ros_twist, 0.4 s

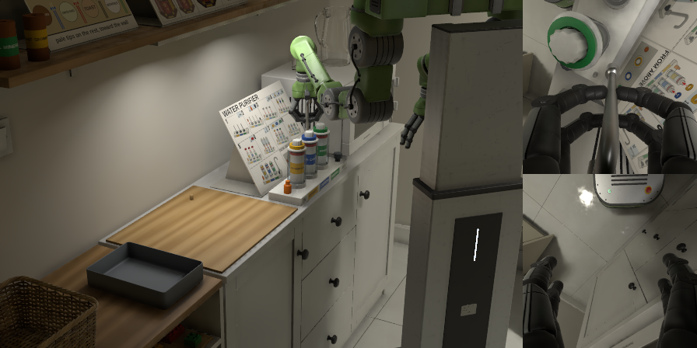R 366 -130 936, 0 0 -100, 0 100 0, 126, tips 18 -74 147, 18 74 147, -18 74 147, -18 -74 147. L 574 207 972, 7 -9 -99, 30 95 -7, 6, tips 18 12 131, 18 -10 131, -18 -5 129, -18 5 128. Base. Camera -1680 1009 1749, 89 -25 -38, -27 -96 -1

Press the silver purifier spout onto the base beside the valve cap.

right_twist: {linear: {x: 0.000, y: 0.000, z: 0.000}, angular: {x: 0.00, y: 0.00, z: 0.00}}
right_gripper: {position: 0.126}
right_thumb: {thumb_x: 0.000, thumb_y: 0.000, thumb_z: 0.000}
right_index: {index_x: 0.000, index_y: 0.000, index_z: 0.000}
right_middle: {middle_x: 0.000, middle_y: 0.000, middle_z: 0.000}
right_ring: {ring_x: 0.000, ring_y: 0.000, ring_z: 0.000}
left_twist: {linear: {x: 0.040, y: -0.107, z: -0.058}, angular: {x: 0.05, y: -0.07, z: -0.67}}
left_gripper: {position: 0.000}
left_thumb: {thumb_x: 0.000, thumb_y: 0.000, thumb_z: 0.000}
left_index: {index_x: 0.000, index_y: 0.000, index_z: 0.000}
left_middle: {middle_x: 0.000, middle_y: 0.000, middle_z: 0.000}
left_ring: {ring_x: 0.000, ring_y: 0.000, ring_z: 0.000}
cmd_vel: {linear: {x: 0.000, y: 0.000}, angular: {z: 0.000}}
